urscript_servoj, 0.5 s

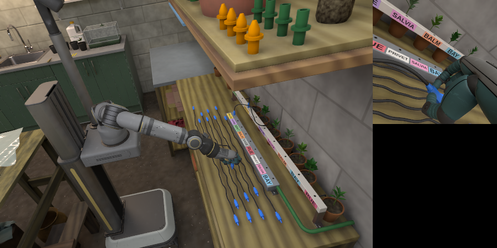R joints 71 63 52 78 112 -14 -150, 585 -333 81, 25 3 -97, 88 -42 22, 2, tips 14 28 90, 15 48 92, 6 37 53. Torso joints 574. Base. Camera 379 -966 814, 5 80 -60, 98 -16 -13
servoj([1.2404, 1.0928, 0.9012, 1.3650, 1.9492, -0.2466, -2.6136])
rq_move(247)
set_thumb([0.014, 0.028, 0.090])
set_index([0.015, 0.048, 0.092])
set_middle([0.006, 0.037, 0.053])
set_torso([0.574])
set_base([0.000, 0.000, 0.0000])

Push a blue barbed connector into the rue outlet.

servoj([1.0972, 1.1227, 0.8142, 1.2983, 2.0654, -0.0797, -2.2362])
rq_move(255)
set_thumb([0.016, 0.040, 0.083])
set_index([0.018, 0.036, 0.084])
set_middle([0.006, 0.038, 0.053])
